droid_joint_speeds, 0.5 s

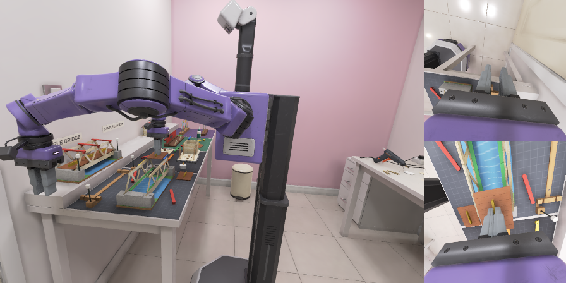R joints 116 26 61 110 89 73 -40, 429 -38 140, -1 10 -100, 100 6 0, 3. L joints 121 56 45 79 -43 -91 -46, 560 420 162, 0 0 -100, 100 5 0, 21. Torso joints 753. Base. Camera 47 855 449, 13 -96 -25, -99 -14 5

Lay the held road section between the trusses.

[-0.19, -0.08, -0.10, -0.05, -0.14, -0.19, 0.15, 1.00, 0.00, 0.00, 0.00, 0.00, 0.00, 0.00, 0.00, 0.78, 0.000, 0.000, 0.000, 0.000]
